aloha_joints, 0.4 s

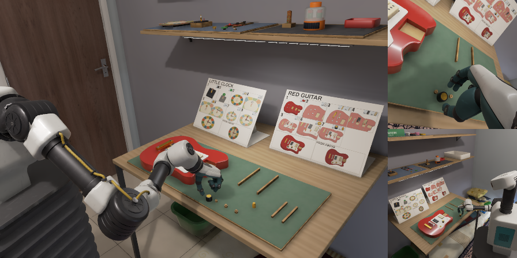R joints -12 51 109 20 -66 56, 411 -465 839, -2 1 -100, 83 -56 -3, 35, tips 15 22 124, 24 72 125, 6 72 125, -10 40 66, -22 39 60. Torso joints 348. Base. Camera -417 -850 1504, 81 42 -41, 42 -90 -8
[-0.211, 0.888, 1.907, 0.357, -1.146, 0.973, 0.37, 0.015, 0.022, 0.124, 0.024, 0.072, 0.125, 0.006, 0.072, 0.125, -0.010, 0.040, 0.066, -0.022, 0.039, 0.060, 0.348, 0.000, 0.000, 0.000]

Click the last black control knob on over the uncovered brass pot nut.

[-0.172, 0.761, 1.851, 0.228, -1.153, 0.971, 0.37, 0.015, 0.021, 0.124, 0.024, 0.072, 0.125, 0.006, 0.072, 0.125, -0.010, 0.041, 0.066, -0.021, 0.039, 0.060, 0.348, 0.000, 0.000, 0.000]
